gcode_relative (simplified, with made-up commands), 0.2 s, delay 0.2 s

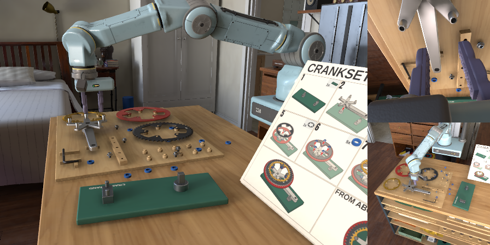R 771 -50 933, 0 0 -100, -100 -6 0, 32. Base. Camera 822 866 1156, -34 -89 -29, -93 35 1

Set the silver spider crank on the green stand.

G91 G1 X2.8 Y1.0 Z-8.4 A-0.2 B0.3 C-0.3 S32.0
